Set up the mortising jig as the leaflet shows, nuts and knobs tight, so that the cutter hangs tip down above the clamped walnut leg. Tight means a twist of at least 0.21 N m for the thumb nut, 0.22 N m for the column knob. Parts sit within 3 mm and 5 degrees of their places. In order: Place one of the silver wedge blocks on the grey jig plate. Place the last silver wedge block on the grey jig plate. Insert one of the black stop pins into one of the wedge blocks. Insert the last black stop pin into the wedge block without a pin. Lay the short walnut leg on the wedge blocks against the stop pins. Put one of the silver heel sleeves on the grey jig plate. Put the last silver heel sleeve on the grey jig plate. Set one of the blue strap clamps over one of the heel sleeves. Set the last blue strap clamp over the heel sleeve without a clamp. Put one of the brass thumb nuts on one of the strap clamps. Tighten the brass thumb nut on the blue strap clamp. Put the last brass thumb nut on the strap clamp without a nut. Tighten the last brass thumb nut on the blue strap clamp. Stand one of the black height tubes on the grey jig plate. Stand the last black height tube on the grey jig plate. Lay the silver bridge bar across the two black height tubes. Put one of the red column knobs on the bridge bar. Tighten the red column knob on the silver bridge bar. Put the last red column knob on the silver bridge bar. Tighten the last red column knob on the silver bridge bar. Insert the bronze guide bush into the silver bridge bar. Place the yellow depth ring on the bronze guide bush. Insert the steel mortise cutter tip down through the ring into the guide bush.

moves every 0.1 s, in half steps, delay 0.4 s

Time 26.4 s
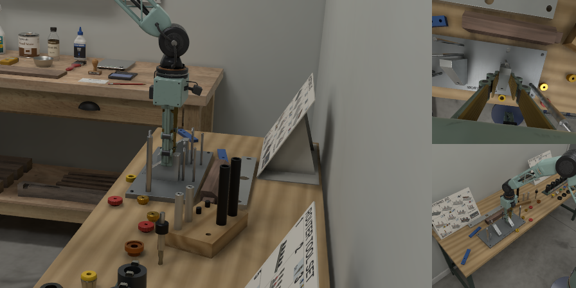C518 R474655701500600500487500401037e381498692

R500434500
R503416490
R512410473
R525426448502502501485
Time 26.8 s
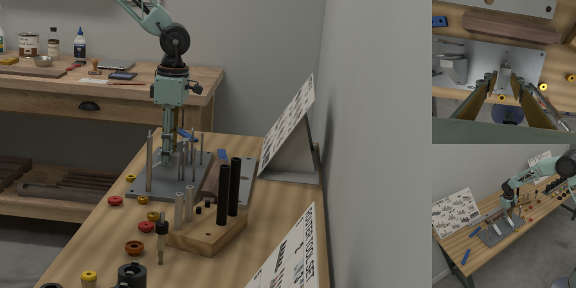C518 R474653702499600499487499401043e380498692

R537456422
R548490402502502501500
R553514393500504500500
R556524387
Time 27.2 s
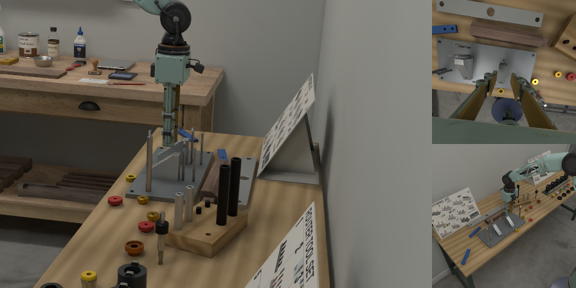C518 R475636699500600499488499401043e373492690

R554526386497504500500
R555526385
R556526387497504497500
R551530396
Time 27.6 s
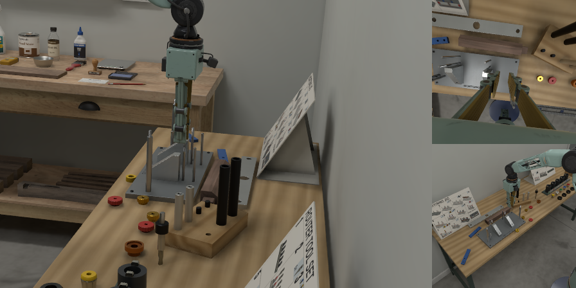C518 R485631680499600501486501401028e378496681

R541536411497504497500
R530546436
R517556465
R509554486
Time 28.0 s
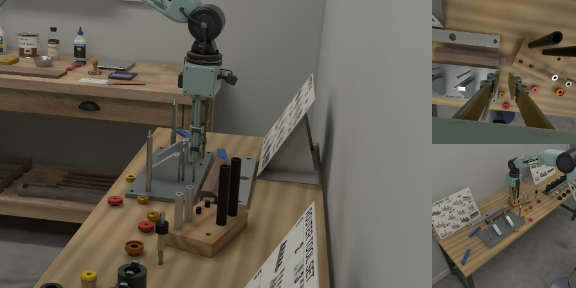C518 R497636655498600502483501401028e390506668

R502540494
R500522497
hold
hold
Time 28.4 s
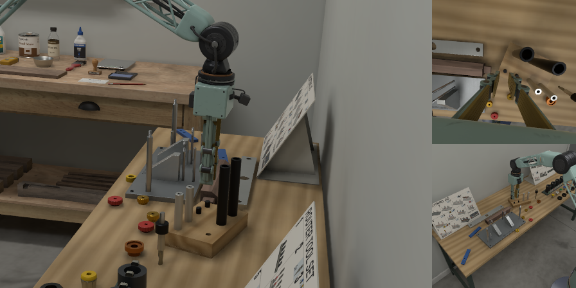C518 R503645641498600502482502402028e398515660

hold
R502510501
R502522501498500499500
R500534500
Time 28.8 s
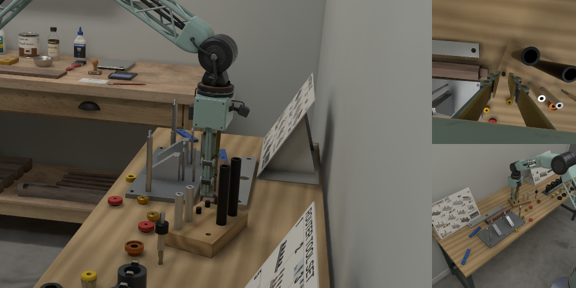C518 R504651641499600501481500402028e399516660

R500538500
R500532500
R499520502
R500506500
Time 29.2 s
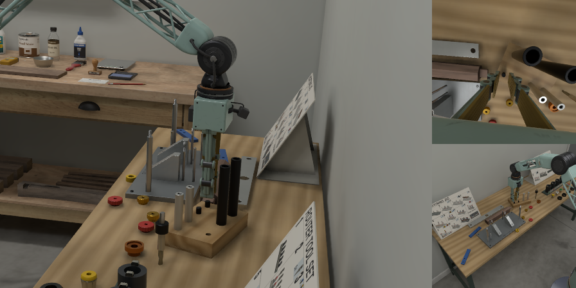C518 R504653641500600500481500402028e400517660

hold
R500500500
R500500500500500500472
hold
